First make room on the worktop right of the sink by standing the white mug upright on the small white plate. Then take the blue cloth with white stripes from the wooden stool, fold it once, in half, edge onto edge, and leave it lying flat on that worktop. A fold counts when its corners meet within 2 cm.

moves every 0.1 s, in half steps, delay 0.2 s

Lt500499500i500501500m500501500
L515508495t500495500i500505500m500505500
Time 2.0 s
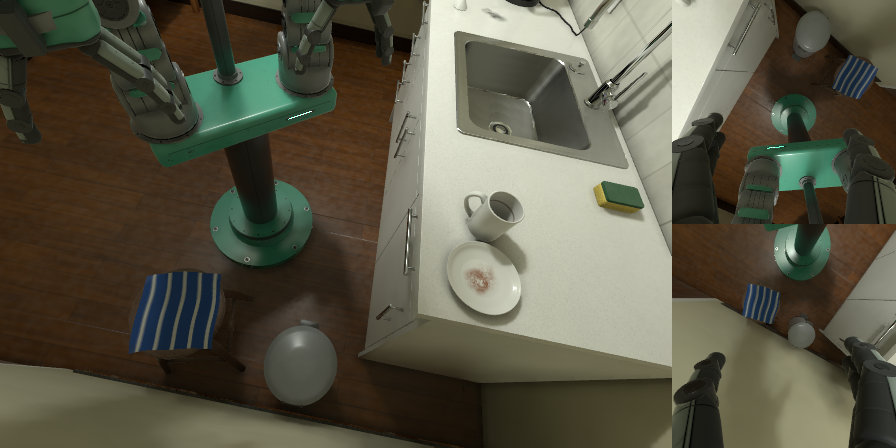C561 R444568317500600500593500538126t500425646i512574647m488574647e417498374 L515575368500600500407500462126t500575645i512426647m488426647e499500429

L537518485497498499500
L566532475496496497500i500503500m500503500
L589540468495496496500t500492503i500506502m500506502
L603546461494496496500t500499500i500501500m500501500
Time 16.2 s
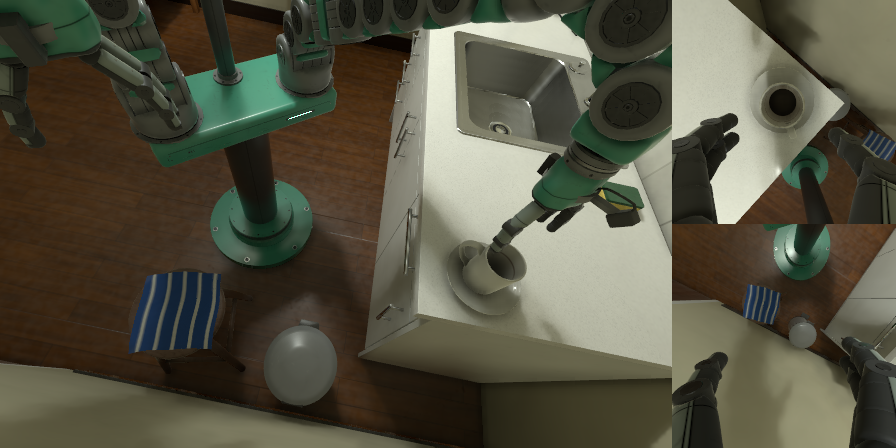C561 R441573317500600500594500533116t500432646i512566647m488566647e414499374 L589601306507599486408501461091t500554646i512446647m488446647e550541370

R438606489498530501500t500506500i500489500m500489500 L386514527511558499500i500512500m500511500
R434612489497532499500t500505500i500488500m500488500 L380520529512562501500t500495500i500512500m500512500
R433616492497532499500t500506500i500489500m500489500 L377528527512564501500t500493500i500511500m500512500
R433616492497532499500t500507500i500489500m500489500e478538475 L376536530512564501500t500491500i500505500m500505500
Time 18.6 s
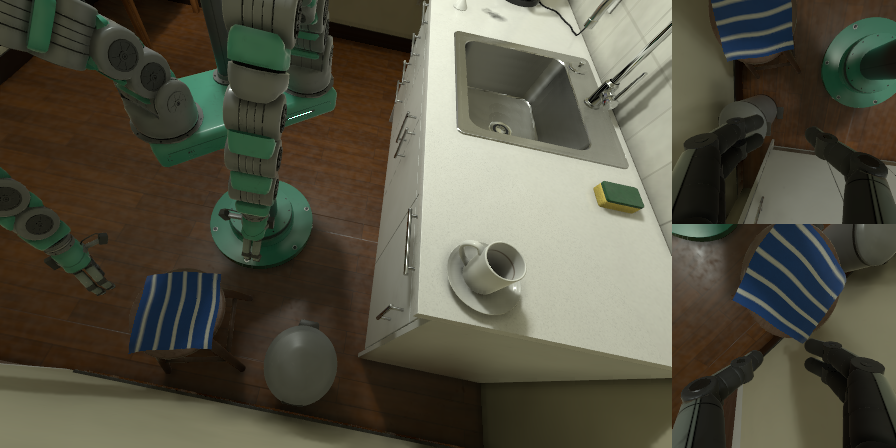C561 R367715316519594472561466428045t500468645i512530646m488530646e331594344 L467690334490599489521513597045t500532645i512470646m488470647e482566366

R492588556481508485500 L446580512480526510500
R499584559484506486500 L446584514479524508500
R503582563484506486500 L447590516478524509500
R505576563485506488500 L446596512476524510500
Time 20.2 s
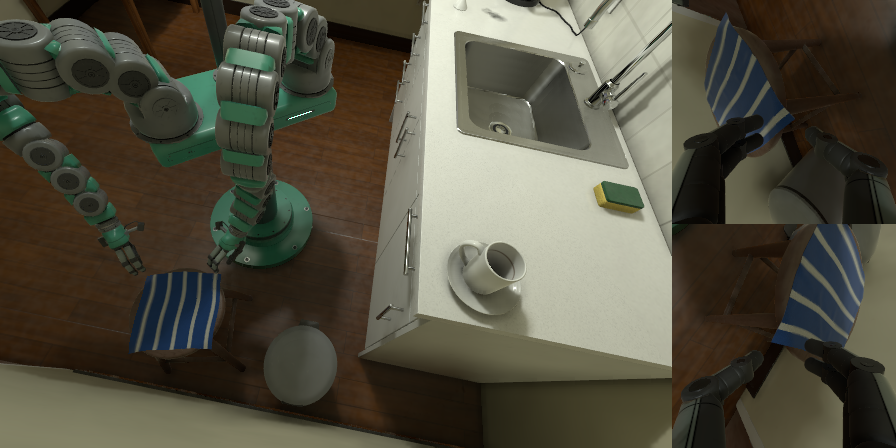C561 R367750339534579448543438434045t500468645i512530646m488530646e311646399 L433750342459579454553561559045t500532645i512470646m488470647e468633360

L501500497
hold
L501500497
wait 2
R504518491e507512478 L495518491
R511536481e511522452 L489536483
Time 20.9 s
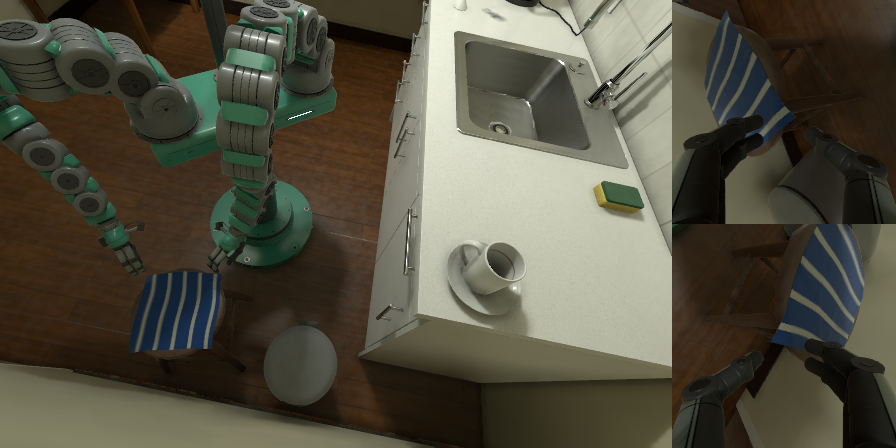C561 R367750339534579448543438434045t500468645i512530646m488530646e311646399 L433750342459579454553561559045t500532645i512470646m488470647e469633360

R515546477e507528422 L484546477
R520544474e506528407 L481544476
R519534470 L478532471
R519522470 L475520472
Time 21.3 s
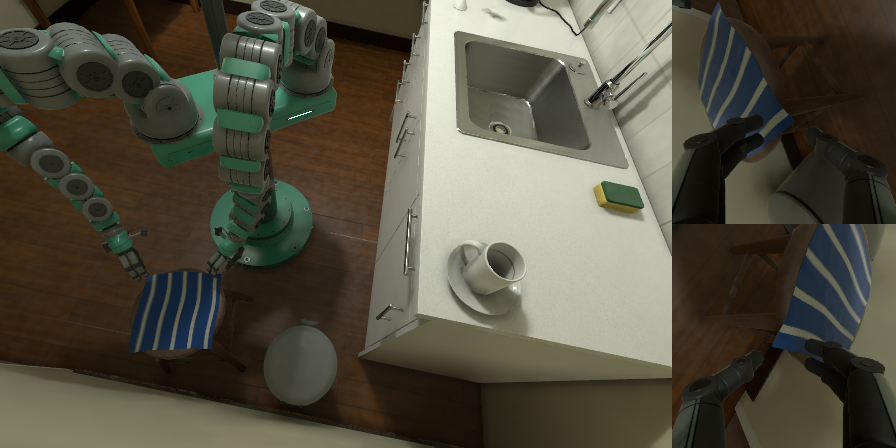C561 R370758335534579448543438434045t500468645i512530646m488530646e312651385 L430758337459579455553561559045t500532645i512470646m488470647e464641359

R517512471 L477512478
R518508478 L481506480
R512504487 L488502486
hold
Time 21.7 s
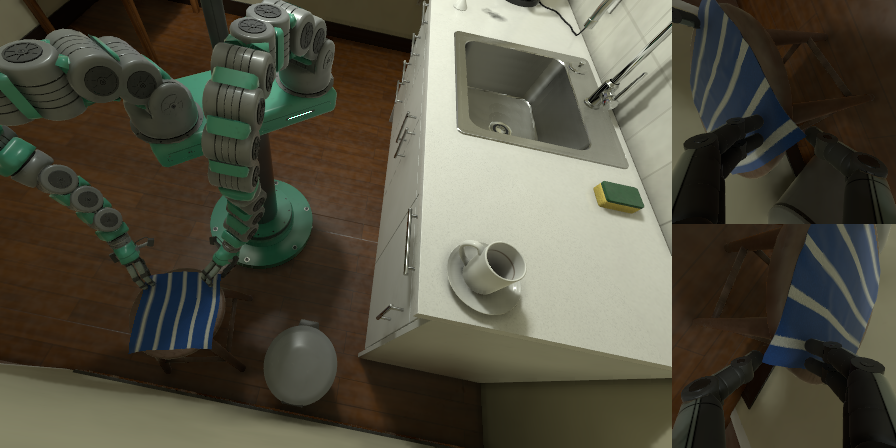C561 R373761329534579449543438434045t500468645i512530646m488530646e316653373 L426761332459579455553561559045t500532645i512470646m488470647e458643359

hold
hold
hold
hold
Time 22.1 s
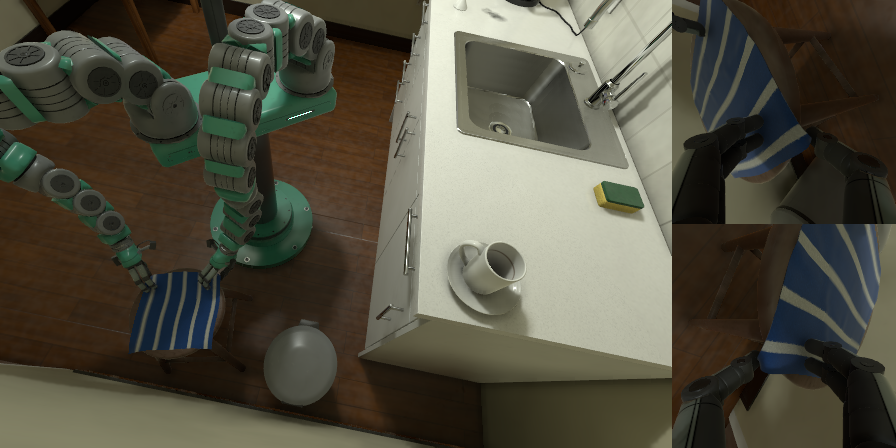C561 R374761329534579448543438434045t500468645i512530646m488530646e316654372 L425762331459579454553561559045t500532645i512470646m488470647e458643359

L501500502
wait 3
R498498501t500505500i500495500m500495500 L501498502t500496500i500505500m500505500
R499496503 L502496504
R497496504t500505500 L502496504t500496500m500505500
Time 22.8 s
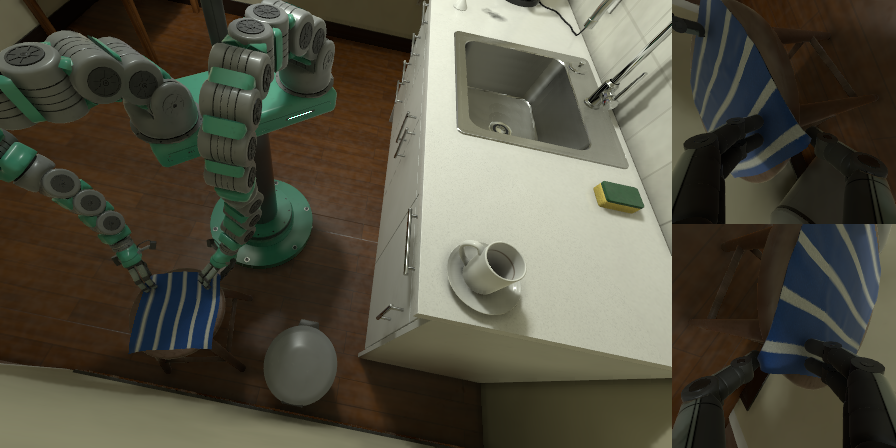C561 R374761329534579448543438434045t500468645i512530646m488530646e316654372 L425762332459579454553561559045t500532645i512470646m488470647e458643359

R497496504t500505500i500495500m500495500 L504496503t500496500i500505500m500505500
R498494505t500505500i500495500m500495500 L504494503t500496500i500505500m500505500
R498494505t500505500 L504494503t500496500m500505500
R498496505t500505500i500495500m500495500 Lt500496500i500505500m500505500
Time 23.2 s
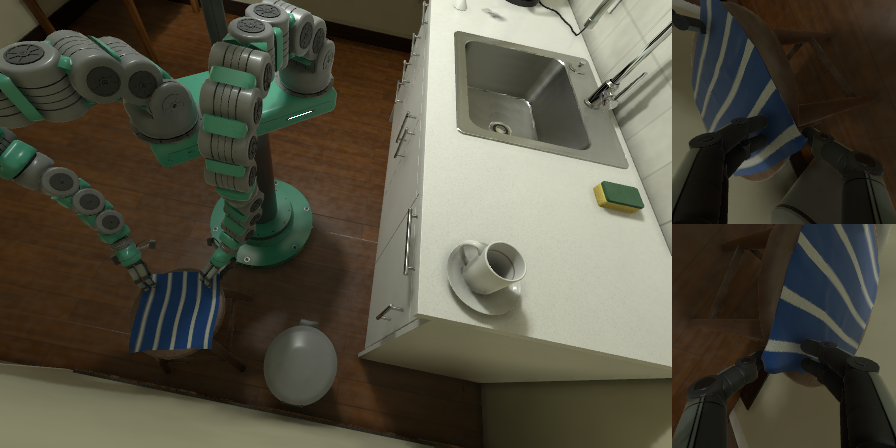C561 R373760329534579448543438434031t500476645i512524646m488524646e316653375 L426760333459579454553561559033t500526645i512477646m488476647e459642359

R498496505t500505500i500495500m500495500 L504496503t500496500i500505500m500505500
R498496505t500505500 L504496503t500496500m500505500
R497496504t500505500i500495500m500495500 L504496503t500496500i500505500m500505500
R497494504t500505500i500495500m500495500 L502496504t500496500i500505500m500505500
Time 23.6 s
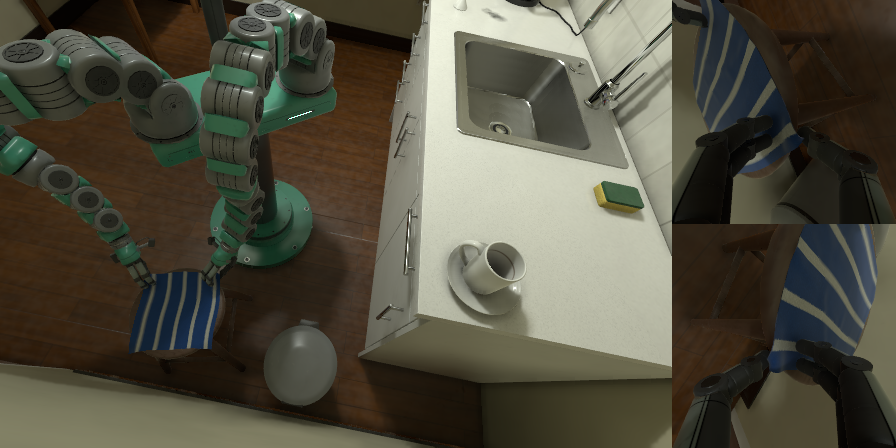C561 R373759330534579448543438434021t500481645i512519646m488519646e315652378 L427759333459579454553561559024t500522645i512481646m488481647e460641359

R497494504t500505500 L503494505t500496500i500505500m500505500
R496494505t500505500i500495500m500495500 L503496505t500496500i500505500m500505500
Rt500505500i500495500m500495500 L502496504t500496500i500505500m500505500
R498498501t500505500i500495500m500495500 Lt500496500i500505500m500505500
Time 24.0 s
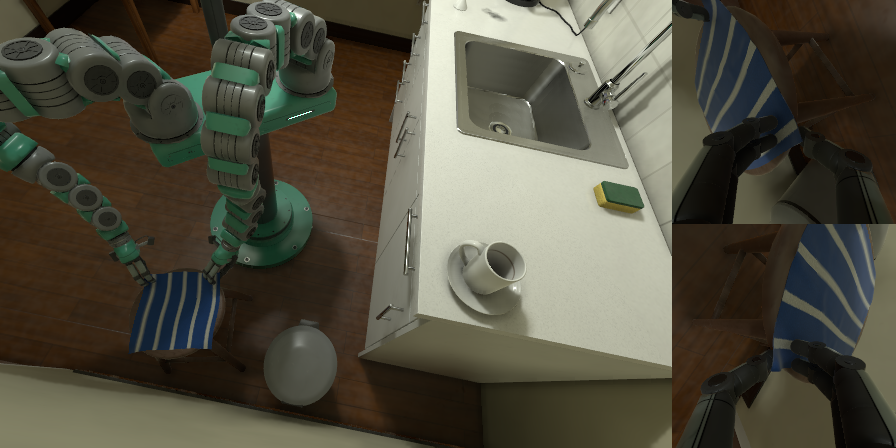C561 R373758331534579449543438434009t500487645i512514646m488514646e315652380 L427758334459579454553561559013t500517645i512487647m488487647e460641359

Rt500505500i500495500m500495500 L501498502t500496500i500505500m500505500
Rt500505500i500495500m500495500 Lt500496500i500505500m500505500
Rt500505500i500495500m500495500 Lt500496500i500505500m500505500
Rt500505500i500495500m500495500 Lt500496500i500505500m500506500
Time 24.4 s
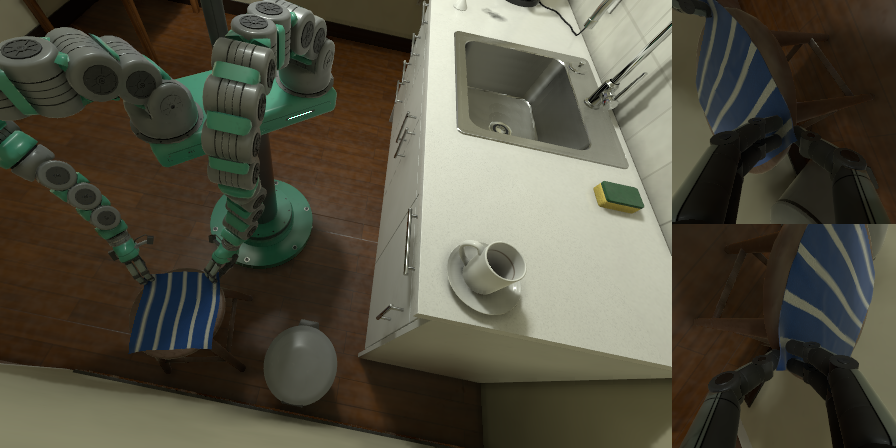C561 R372758332534579448543438434000t500493645i512508647m488508647e314652381 L427758334459579454553561559002t500512645i512493647m488493647e461640359

Rt500505500i500494500m500494500 Lt500496500i500505500m500506500
Ri500493499m500493499 Lt500496501i500505500
Rt500506497i500495498m500495498 Lt500495500
Rt500513494i500490495m500490495 Lt500494499
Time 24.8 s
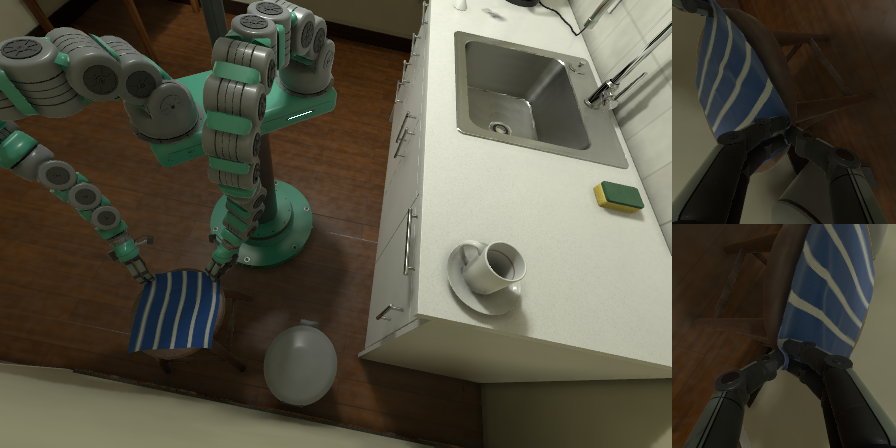C561 R372758332534579448543438434000t500495647i512506648m488505648e314652381 L427758334459579454553561559000t500509647i512496648m488497648e461640359

Rt500517491i500486493m500487493 Lt500496498i500504498m500504498
Rt500517492 Lt500491496i500508496m500508496
Rt500514494i500489496m500490496 Lt500487493i500512494m500512494
R501496497501500502500t500509496i500492497m500494498 L502498499t500484492i500514493m500513493
R506486490506500504500e507482487 L507488492504500498500
R516472478513498507500e506464445 L512474485506498495500
R528458470518496509500e513440385 L515460477510498493500
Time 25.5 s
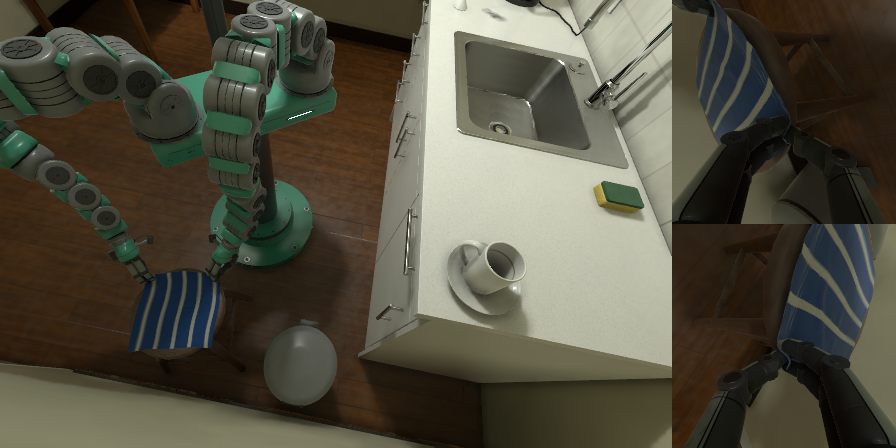C561 R372758331533580449543439433000t500495647i512506648m488504647e315650381 L428758334459579455553561559000t500508646i512497648m488498647e461639358

R529452469522494513500t500510495m500493497e536416347 L518452473513498491500
R528448468526494516500 L523448470515496490500i500513494
R533444463528496515500 L525444469514496488500
R532442461529496517500t500512495i500491496m500492497 L523440466514496488500
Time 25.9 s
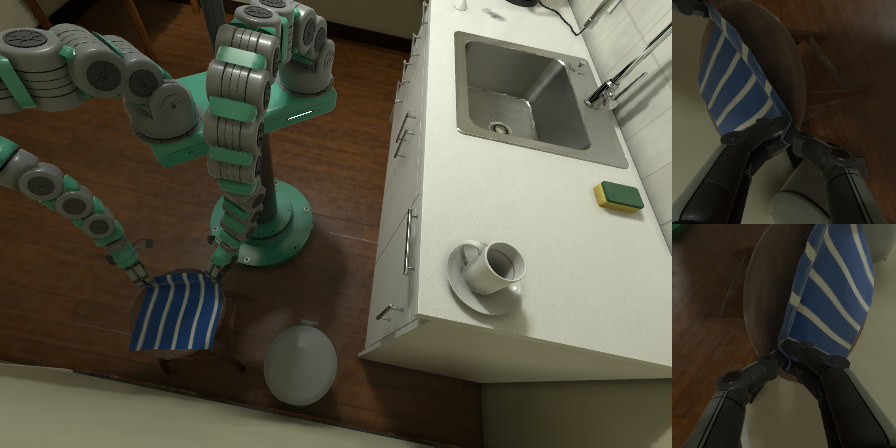C561 R377749326527588461550453427000t500495647i512505648m488504647e323634352 L431750330464584460555554564000t500508646i512497648m488498647e464626356

R531444460529496517500t500513494i500490495m500491496 L520440465516496487500
R531444460528496515500t500514493i500489495m500490495 L520442465516496487500
R529448460527496513500t500515492i500488494m500489494 L518446469514498488500
R527452466524496512500t500516492i500487494m500488494 L519452472512498489500
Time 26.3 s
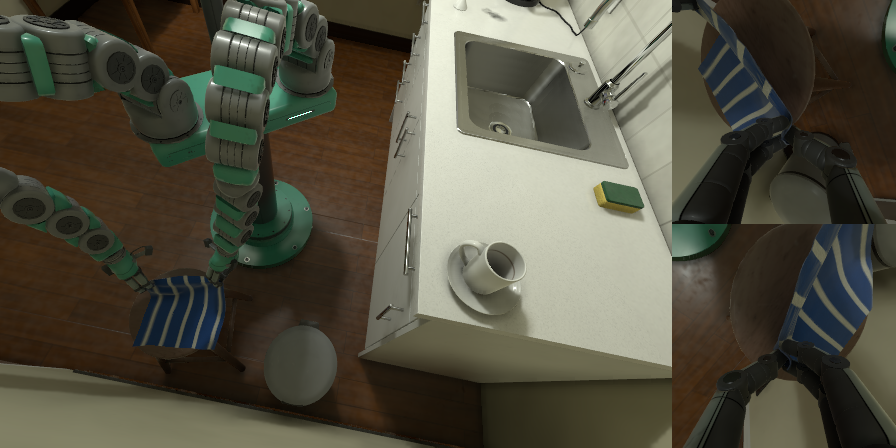C561 R384737318518597481557474422000t500496647i512505648m488504648e350609323 L436737323472591468556542571000t500508646i512497647m488498647e467611354

R527456468522496513500 L517454471511496490500
R523462470522496511500 L515460477512496492500
R516476478514498506500 L508476485e497482504
R507490492t500512494i500490495m500491496 L504492494503500496500
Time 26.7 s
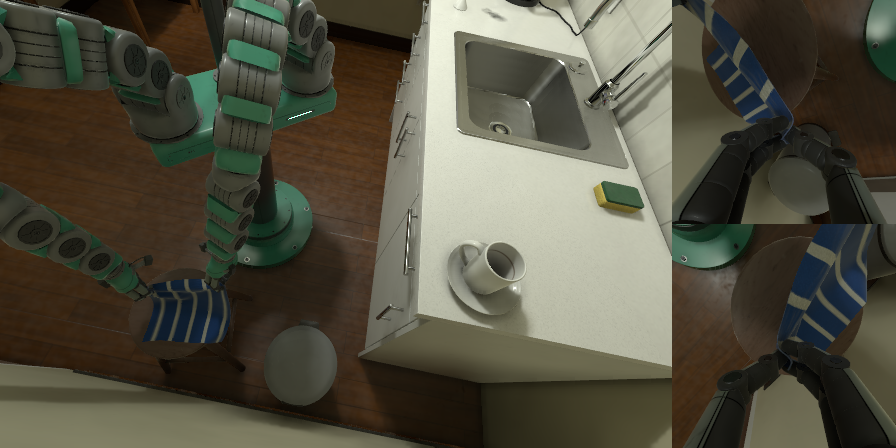C561 R390727311508600499561495421000t500496646i512505648m488504647e378594308 L441727317479595477557531576000t500508646i512497647m488498647e472604356

Rt500508497i500492497m500494498
R498500501
hold
Rt500508496m500493497
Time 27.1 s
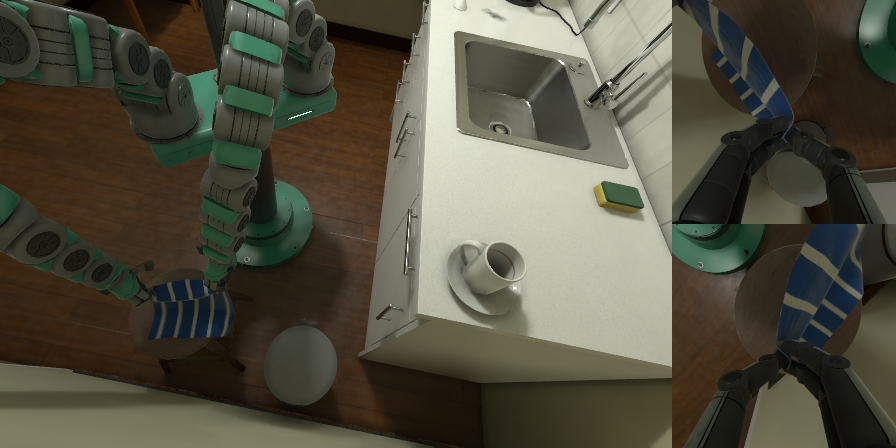C561 R390725310507600502561497421000t500496646i512506648m488504647e381593307 L441725317480596478558529576000t500508646i512497647m488498647e471603356

hold
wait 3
R513478498501496502500 L511478503504498498500
R525454496501494502500 L523454506505494497500
R540426495501492502500 L539424510509492495500
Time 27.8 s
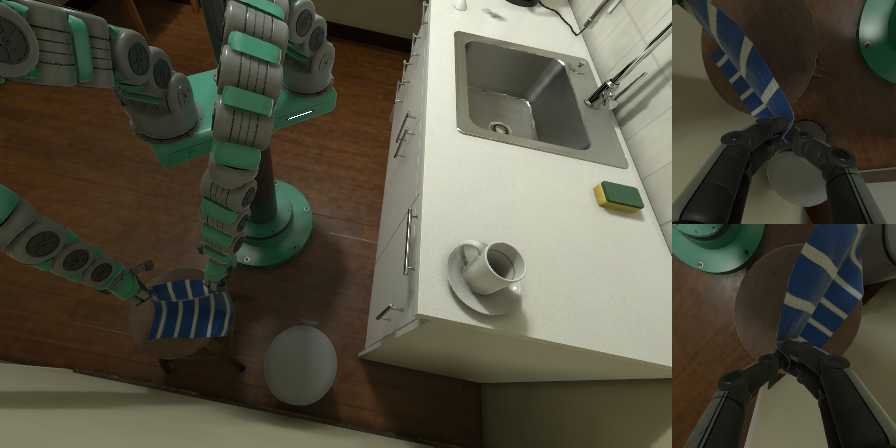C561 R390725310507600502561497421000t500496646i512505648m488504648e383591307 L441725317481596478558529576000t500508646i512497647m488498647e472601355

R551408494502490504500t500510495i500491496m500492496 L547404512512490494500
R560392494502486504500t500511495i500490496m500491496 L553388511514488493500
R563388495504486503500t500512494i500489495 L556384514513486491500
R564386494504486503500t500514493i500488494m500489495 L557382516513486491500
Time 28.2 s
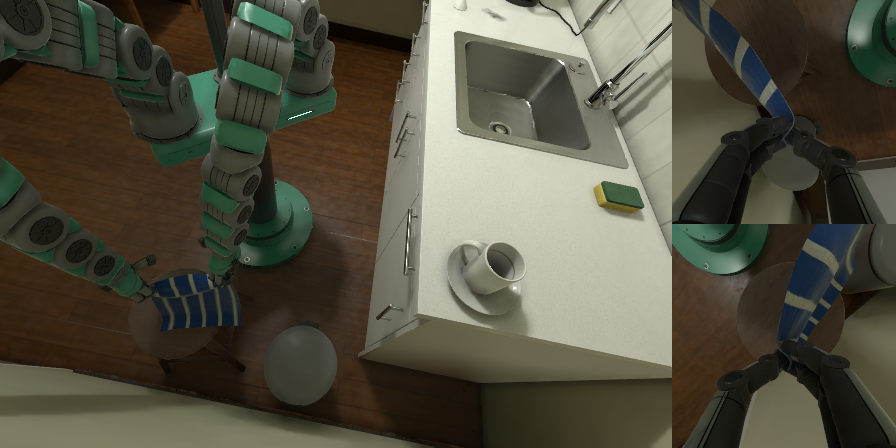C561 R399709309504600503566499425000t500496646i512505648m488504647e398573313 L450709319485598484554522581000t500508646i512497647m488498647e479584357

R567386495504486503500t500515492i500487494 L558384517515486490500
R573388499504484503500m500488494e590410562 L560388521514484493500
R574392500504484503500e587418566 L562390525512484494500e552420541
R578396503503484501500t500515492e578426566 L566392529512484492500e557424545
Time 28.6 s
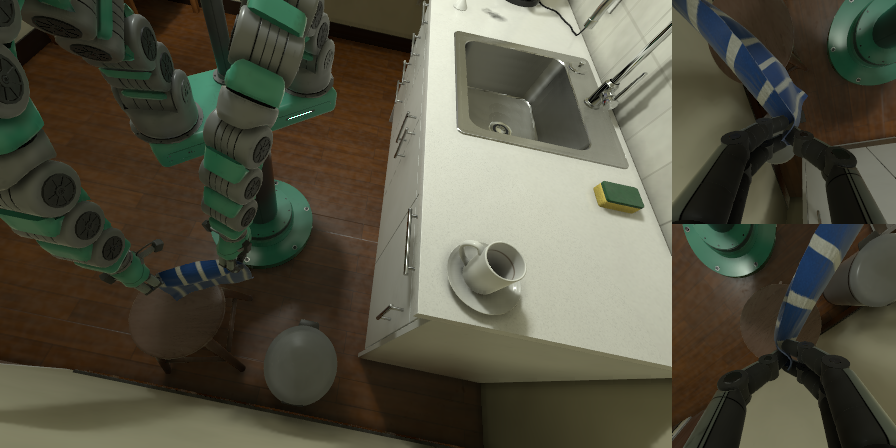C561 R413685308502600504573501432000t500496646i512505648m488504647e416552326 L462686323493599491546512588000t500508646i512497647m488498647e488564364

R581396504503484501500 L568394533510484493500e554426549
R586398506503482501500 L572398535509482495500
R589400511502482499500 L574400539509482495500
R592406514502482499500 L575404541507482496500
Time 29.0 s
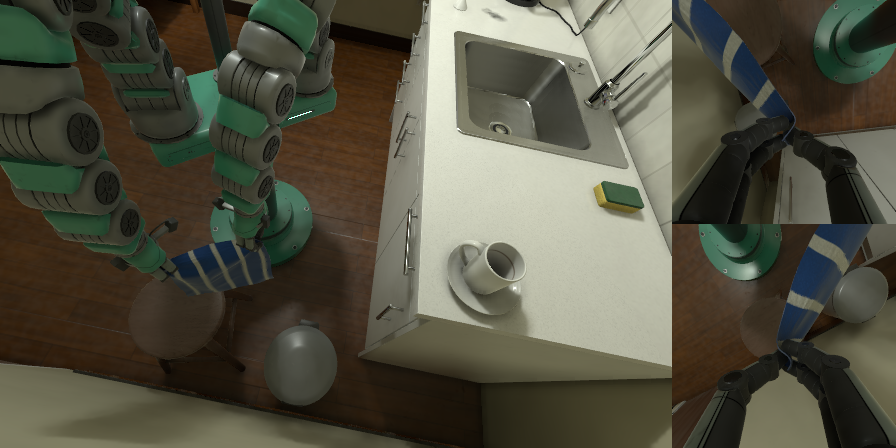C561 R429663309499600505581504441000t500497646i512505648m488504647e432538341 L476664329497600496536505593000t500508646i512497647m488498647e500548375

R595408515502482499500 L576406544505482497500
R599410517499480498500 L578410548504482498500
R599414522499480498500 L579412550504480498500
R601418518499480498500 L579414550504480500500
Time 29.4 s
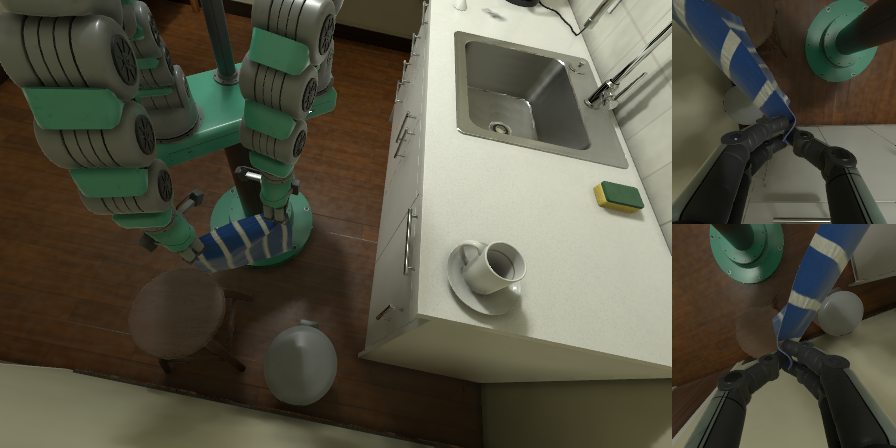C561 R450641313499600504589503454000t500497646i512505648m488504647e443527355 L494642340500600499522501598000t500508646i512497647m488498647e512535389

R602418520501480497500 L579416550503480501500e563458576
R601418523501480497500 L579416550502482499500e560462577
R604418523499480498500 L580416551502482499500
R604422523499480498500 L578416548503480501500
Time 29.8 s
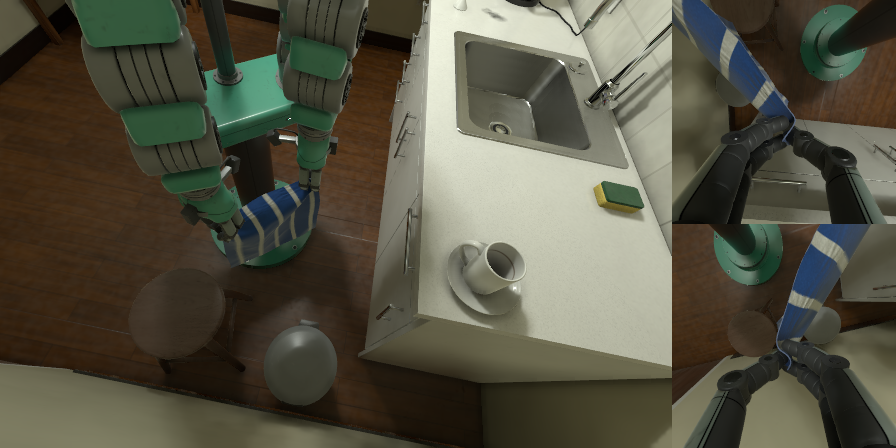C561 R468626317499600503594502465000t500497646i512505648m488504647e452521366 L508627349500600499509501600000t500508646i512497647m488498647e524526405

R604424523499480498500 L576422549503480501500
R609424521497480495500 L578424548503480501500
R610432522496480493500 L580428547502480499500
R614436521495478491500 L584434545502478499500
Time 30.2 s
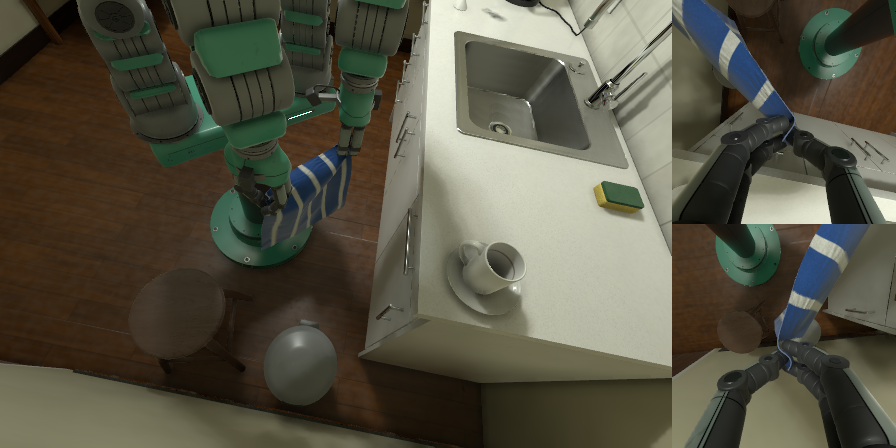C561 R489609322499600501598501478000t500497646i512505648m488504647e460517372 L524610359500600499496501600000t500507646i512497647m488498647e533519421

R616440522495478491500 L585438544502478499500
R618446521495478489500 L585444544503478501500e537488546
R619452522493476486500 L586450541500478500500e537492542
R624458520492476484500 L588456541500476500500
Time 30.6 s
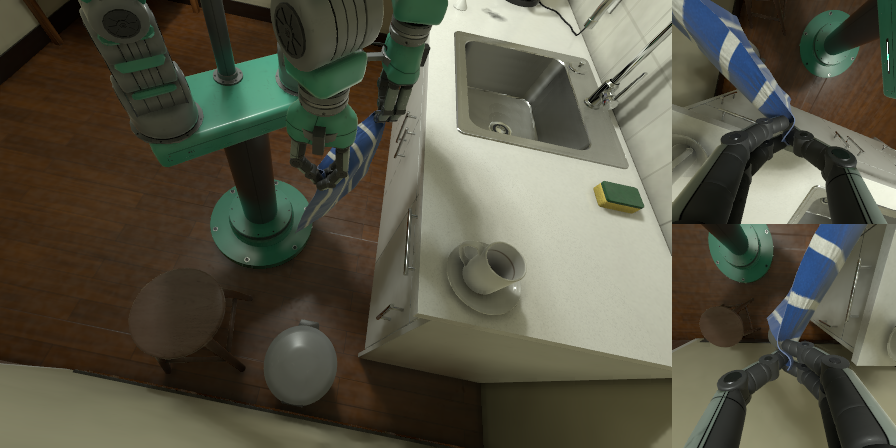C561 R516595327505600497600495495000t500497646i512505648m488504647e468516374 L544595370500600500478500598000t500507646i512497647m488498647e540515432

R624464520489476483500 L587464539502476499500
R625472517488476481500 L590470535502476499500
R626476519487476480500 L588474536502476499500
R626480519485476479500 L586478532502476499500
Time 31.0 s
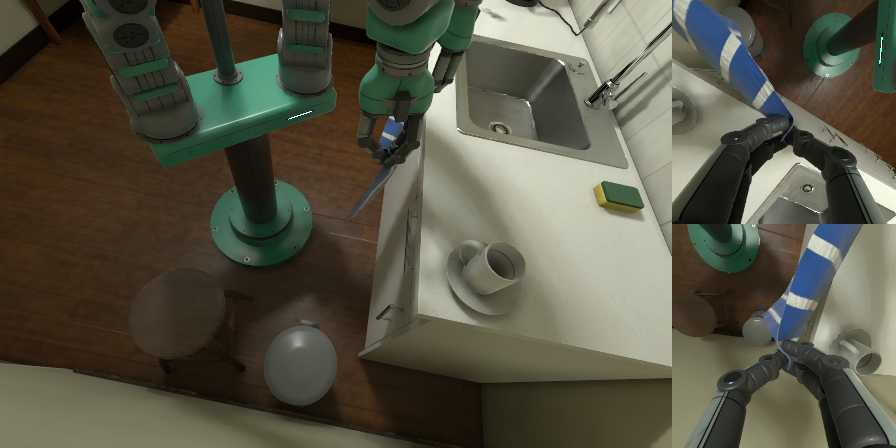C561 R538587331515599493598486511000t500497646i512505648m488504647e477519372 L560588377500600499464500593000t500507646i512497647m488498647e546514439

R621484517485478479500 L583480530501478497500
R607484515486480480500e541538488 L572484526501480497500
R590490513487484484500 L561486523500484500500
R570494509489488488500 L547490517502486499500
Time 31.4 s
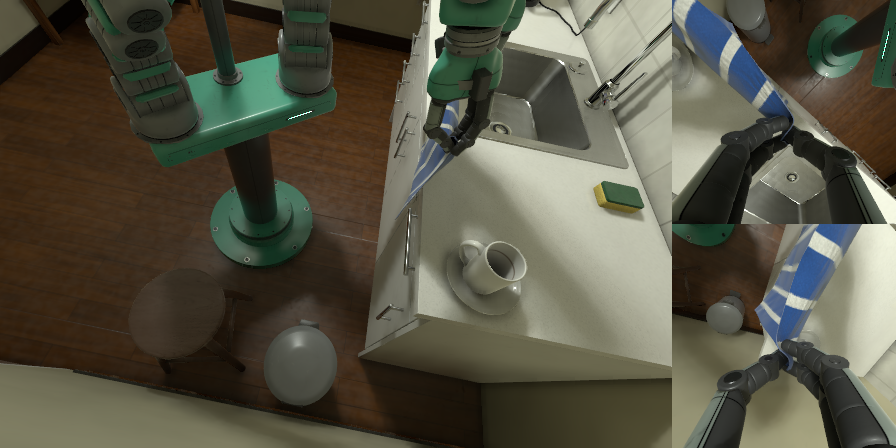C561 R563583335530595487593475528000t500497646i512505648m488504647e487526371 L577583384500600500449500586000t500507646i512497647m488498647e551513441

R556492508493490490500 L537494510502490499500
R530498502 L521496505
R512498501498498496500t500511495i500490496m500491496 L508498503499498498500
Rt500508497i500493497m500493498
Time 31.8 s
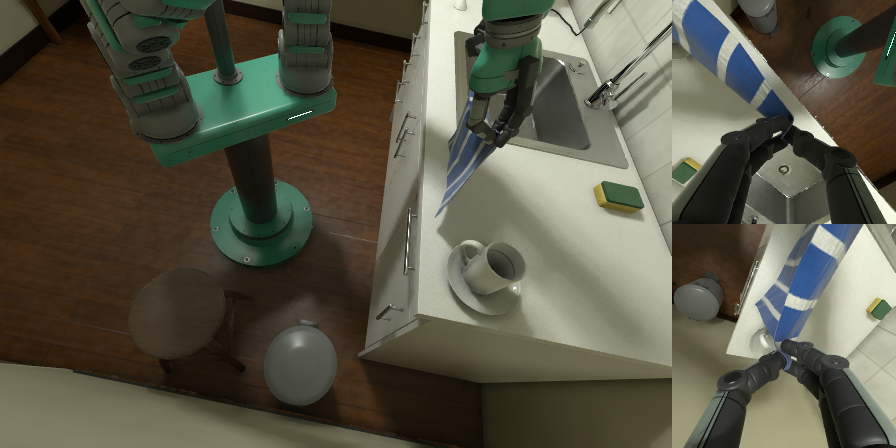C561 R578581338538591484588471538000t500497646i512505648m488504647e493532368 L587581388499600500442499581000t500507646i512497647m488498647e553514440

hold
Rm500493497
hold
hold
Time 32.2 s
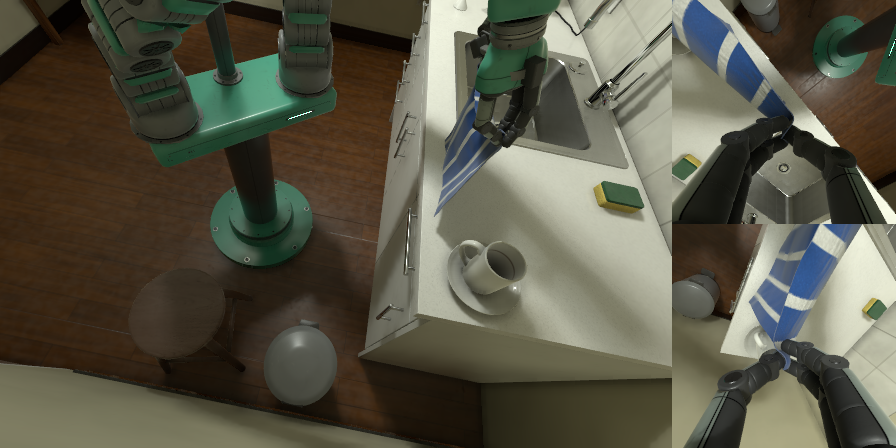C561 R577581338538591483588470538000t500497646i512505648m488504648e492532368 L587581388500600500441500581000t500507646i512497647m488498647e553513441

hold
hold
hold
hold
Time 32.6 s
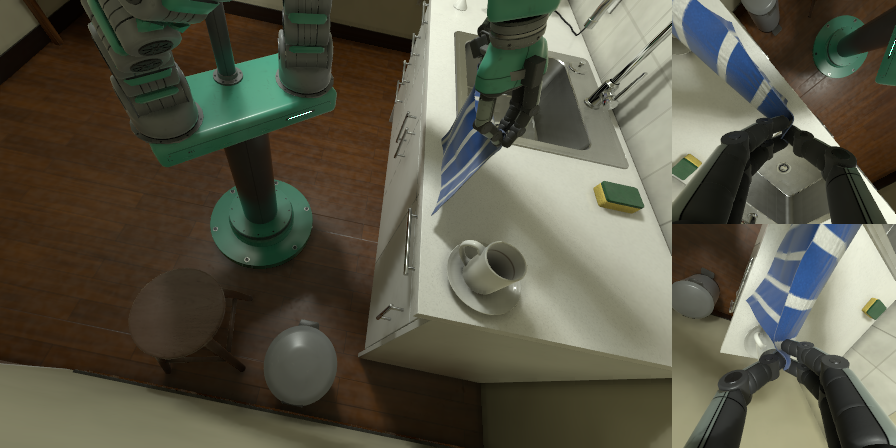C561 R577581338538591483588470538000t500497646i512505648m488504648e492532368 L587581388500600500441500581000t500507646i512497647m488498647e553513441

hold
hold
hold
hold
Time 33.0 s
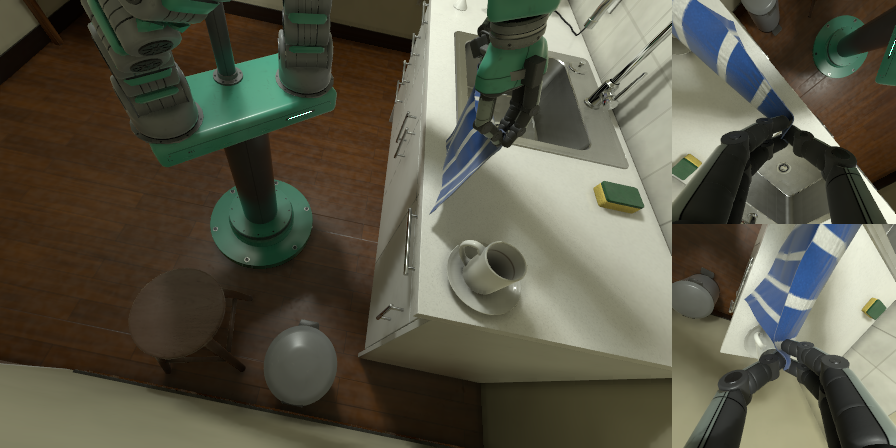C561 R578581338538591483588470538000t500497646i512505648m488504648e492532368 L587581388500600500441500581000t500507646i512497647m488498647e553513441

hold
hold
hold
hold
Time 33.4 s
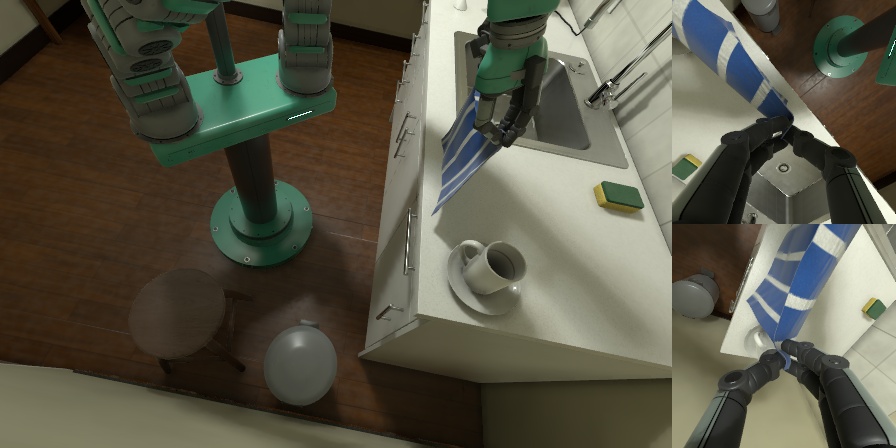C561 R578581338538591483588470538000t500497646i512505648m488504648e492532368 L587581388500600500441500581000t500507646i512497647m488498647e553513441

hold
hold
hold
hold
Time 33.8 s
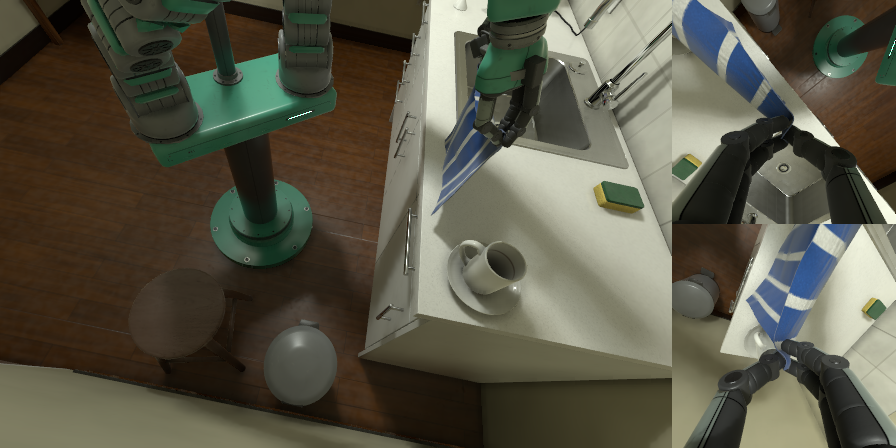C561 R578581338538591483588470538000t500497646i512505648m488504648e492532368 L587581388500600500441500581000t500507646i512497647m488498647e553513441

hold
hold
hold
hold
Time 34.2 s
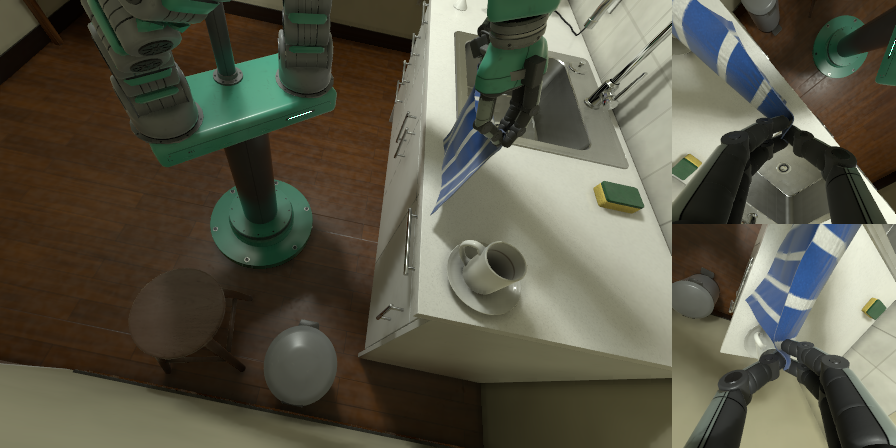C561 R578581338538591483588470538000t500497646i512505648m488504648e492532368 L587581388500600500441500581000t500507646i512497647m488498647e553513441

R514514497 L514514497
R530528494499500498500 L529530496
R542544490500500496500 L542542494
R546550488499498494500 L548546493
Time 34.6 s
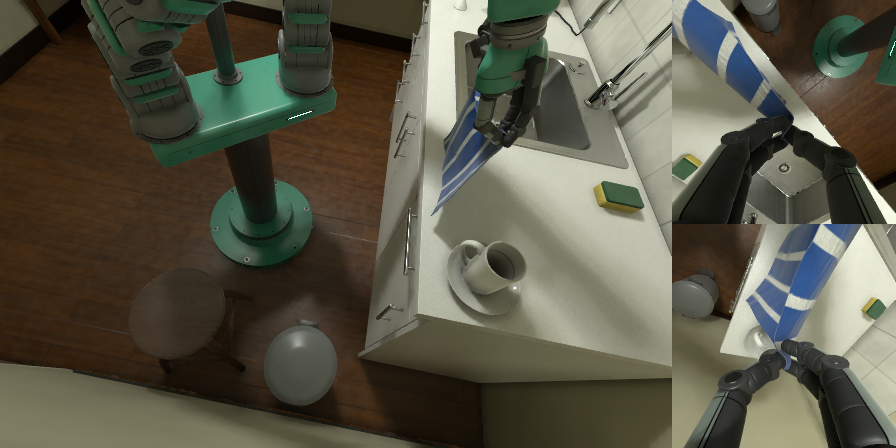C561 R580584337539591483588470538000t500497646i512505648m488504648e495535367 L589584387500600500441500581000t500507646i512497647m488498647e555515439

R550552488498498492500i500492496 L550550492
R551550490495500491500t500510495i500491496m500491496 L552552492
R552550492496500488500t500511494i500490495 L552550492
R552548492495500487500t500512494i500489495m500489495 L555548492
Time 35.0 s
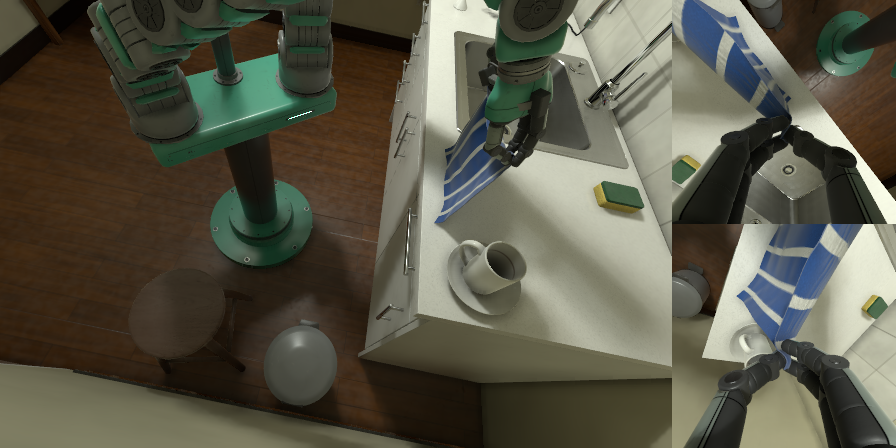C561 R590594335543589482586466539000t500497646i512505648m488504648e501544364 L600594386500600500441500581000t500507646i512497648m488498647e561521435

R551548490495500487500t500514493i500488494 L555548492
R553548489495500487500t500515492i500487494m500488494 L554550491
R553550489496500488500 L552548492
R554552491496500488500 L554550491
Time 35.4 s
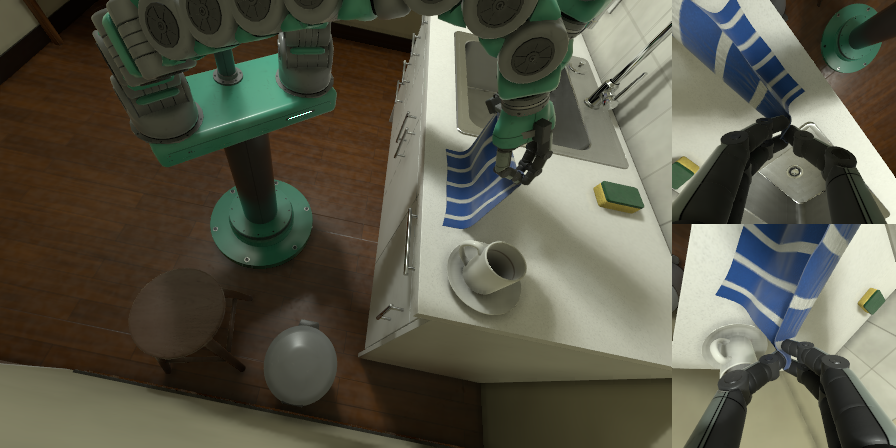C561 R602604333550584480583460540000t500497646i512505648m488504648e506552363 L611604384500600500441500581000t500507646i512497648m488498647e567528429

R551552490495500489500 L554550491e523548457
R550548488494500488500 L554548491
R543552492 L543552492
R528552493 L529554496
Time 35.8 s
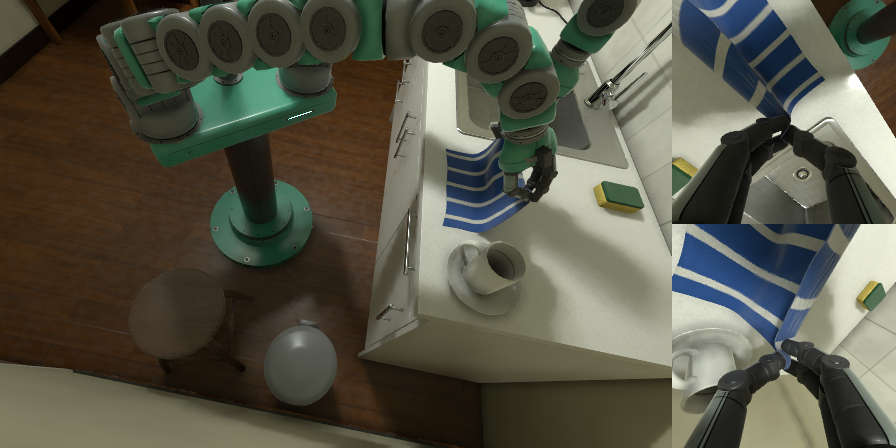C561 R611613331556580478580456541000t500497646i512505648m488504647e512563361 L620613382499600500441500581000t500507646i512497648m488498647e572537420

R493538499503500505500 L493542504
R460522505505500515500t500514493 L459526507
R441520508507500523500 L438522511
R439528508508500525500 L436528510
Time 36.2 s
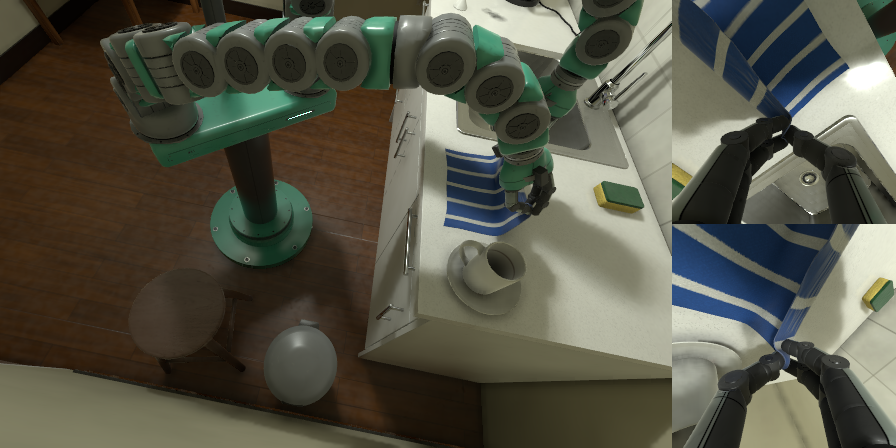C561 R612622331554582479581457540000t500497646i512505648m488504647e513567361 L622623382500600500441500581000t500507646i512497648m488498647e574541422

R444534508509500522500t500515492 L445532510e499496546
R454532507508500521500 L454532510e498496532
R471520506 L470522506
R487510502
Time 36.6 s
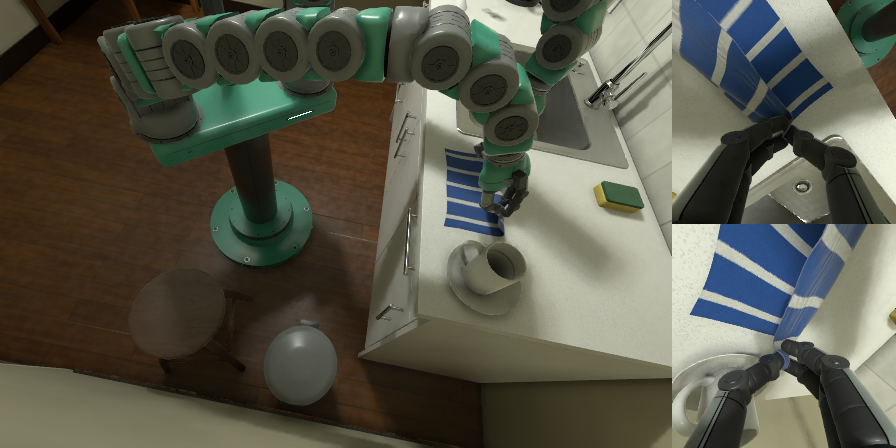C561 R602628333542589483586466538000t500497646i512505648m488504647e511565360 L612628384501600500441500581000t500507646i512497648m488498647e573540432

hold
R500500500501500502500
R500500500
hold
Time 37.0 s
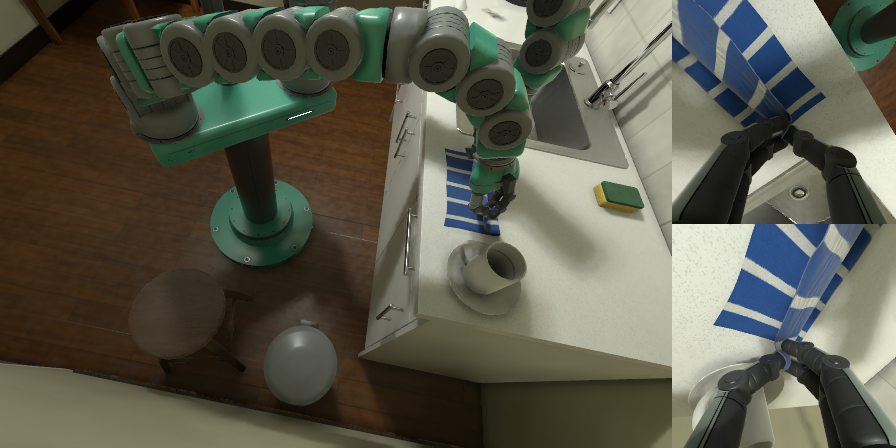C561 R600630333539591485587469538000t500497646i512505648m488504647e511565360 L609630384501600500441500581000t500507646i512497648m488498647e573540433

Rt500511495i500490496m500491496
R500500500t500508496i500492496m500493497
hold
hold
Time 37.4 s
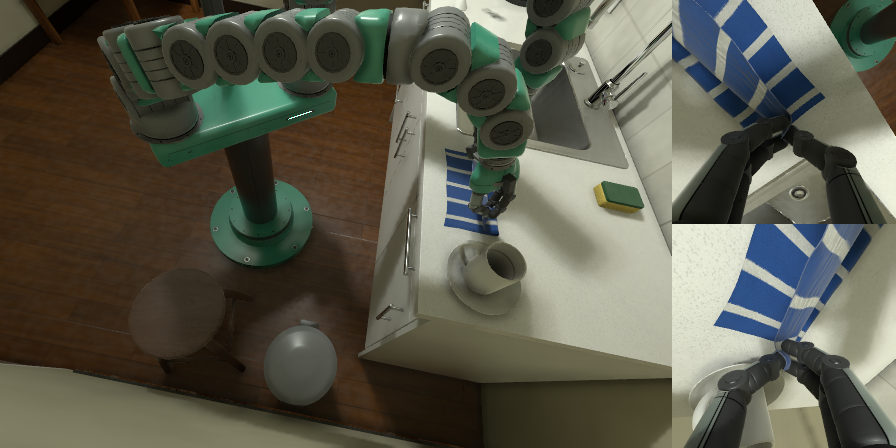C561 R600630333538591485587470538000t500497646i512505648m488504647e512565360 L609630384500600500441500581000t500507646i512497648m488498647e573540433

Ri500492497
hold
hold
hold
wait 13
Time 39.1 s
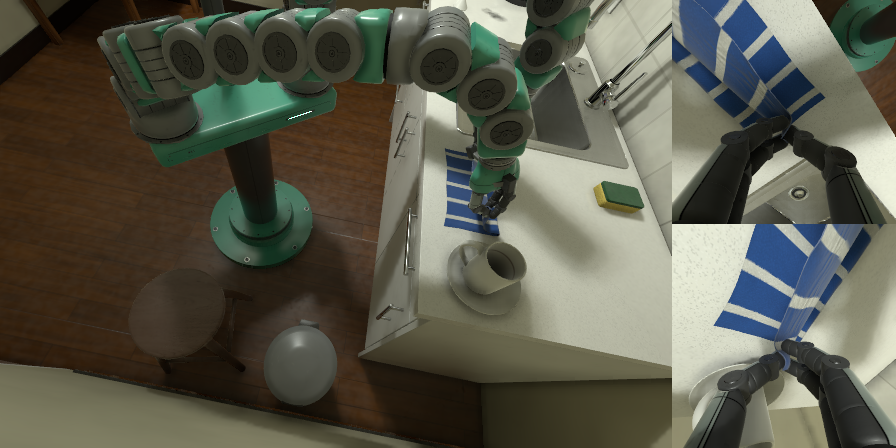C561 R600630333538591485587470538000t500497646i512505648m488504647e512565360 L609630384500600500441500581000t500507646i512497648m488498647e573540433

hold
hold
hold
hold
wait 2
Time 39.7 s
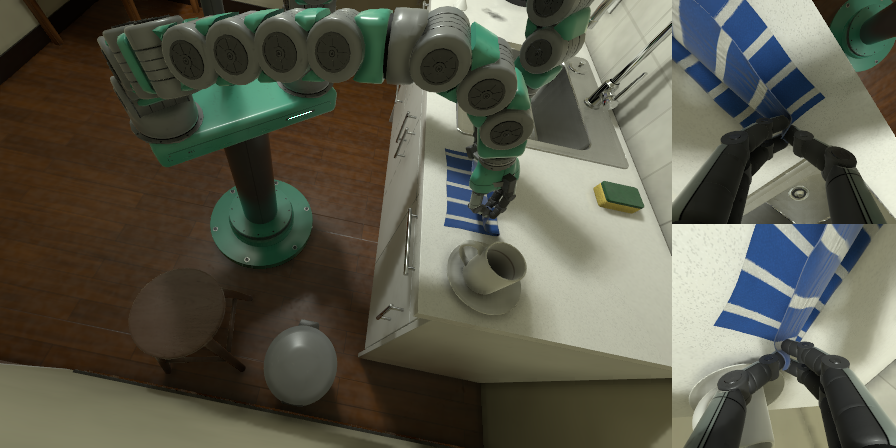C561 R600630333538591485587470538000t500497646i512505648m488504647e512565360 L609630384500600500441500581000t500507646i512497648m488498647e573540433

hold
R497502499501500502500 L498502501
R491508500503500510500 L492510502500502500500
R482516500506502517500 L484518504
R475522499509504522500 L479522504500502500500
R472520498510504524500t500510495i500491496m500491496 L479522502500502500500
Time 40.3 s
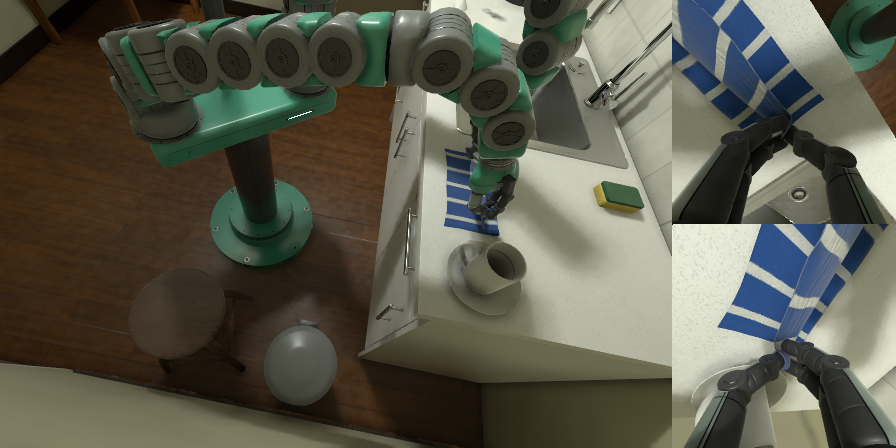C561 R598632334532594487589474537000t500497646i512505648m488504647e514567358 L607632385500600500442500581000t500507646i512497648m488498647e573541434

R472526498510502524500t500511495i500490496e535534489 L479524504500504500500
R474522498508502521500t500512494i500489495m500489495e530520498 L479524504
R478524500506502517500t500514493i500488494e522508504 L482522505
R482522500504502512500t500515492i500487493m500487494e513500507 L486518503
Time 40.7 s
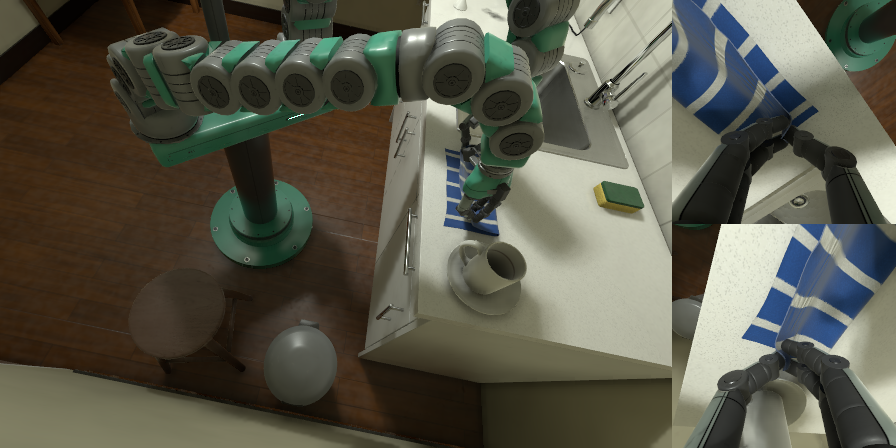C561 R592636334518598493593486534000t500497646i512505648m488504647e519573356 L602637385501600500444500583000t500507646i512497648m488498647e573542435

R485518501e505488509 L487516502501502502500
R489514501500500504500i500487494e499482512 L492514502
R494506501 L496508502
hold
